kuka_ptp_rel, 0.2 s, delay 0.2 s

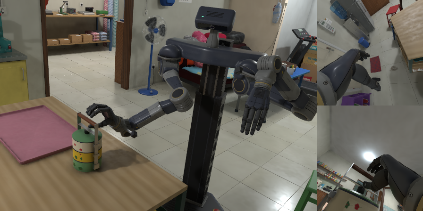R joints -36 73 124 83 73 -82 -151, 632 -288 218, 95 -31 0, 1 5 100, 35, tips 15 15 124, 21 63 124, 4 65 123, -12 67 121, -28 71 109. L joints 64 90 -51 102 77 -98 31, 479 304 314, 0 0 -100, -100 0 0, 96, tips 15 12 123, 21 -106 124, 4 -106 125, -13 -107 122, -28 -104 102. Torso joints 569. Base. Camera 1497 407 748, -84 -39 -38, -45 89 9

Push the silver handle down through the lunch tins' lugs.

R: PTP_REL {A1 -4.03, A2 2.61, A3 0.51, A4 7.53, A5 -0.05, A6 -0.39, A7 2.86}
R: GRIP(43.6)
R: SET_thumb({thumb_x 0.1, thumb_y -2.9, thumb_z 0.0})
R: SET_index({index_x 0.0, index_y 5.9, index_z 0.1})
R: SET_middle({middle_x 0.0, middle_y 4.6, middle_z -0.3})
R: SET_ring({ring_x 0.0, ring_y 7.0, ring_z -0.5})
R: SET_little({little_x 0.0, little_y 6.7, little_z 0.0})
